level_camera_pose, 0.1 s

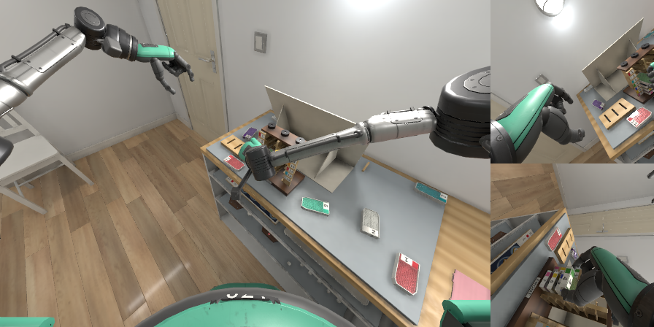R 47 421 401, 47 76 44, -68 -1 74, 28, tips 15 17 124, 14 74 125, 6 45 63, -10 43 56, -22 42 51. L -206 214 551, 28 94 19, -78 34 -53, 38, tips 15 -10 124, 15 -83 125, 6 -44 74, -10 -40 66, -22 -39 59. Base. Head 0 45. Camera 549, 0 73 68, 100 0 0
R512605350547576544432499574028t500500500i500500500m500500500r500500500l500500500 L448554388528594519422534447038t500500500i500500500m500500500r500500500l500500500 B500500500 E500500

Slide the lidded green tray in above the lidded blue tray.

R514605353547576544432499573012t501521496i503480496l501499501
